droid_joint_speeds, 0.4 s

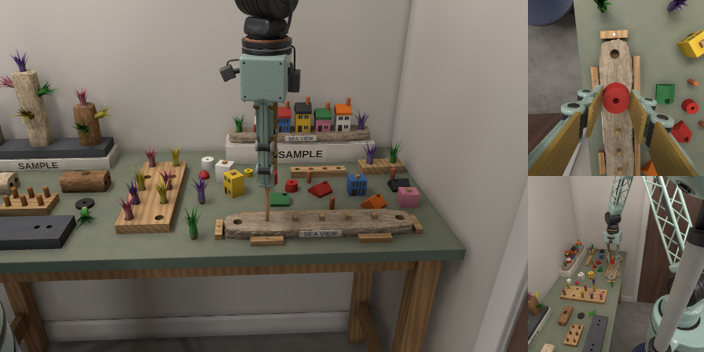R joints 6 32 124 0 24 -128, 647 -60 151, 0 0 -100, 84 54 0, 42. Torso joints 144. Base. Camera 55 -567 544, 67 58 -46, 66 -76 -1

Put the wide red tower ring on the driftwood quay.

[0.00, 0.14, 0.03, 0.00, -0.17, 0.00, 0.82, 0.000, 0.000, 0.000, 0.000]
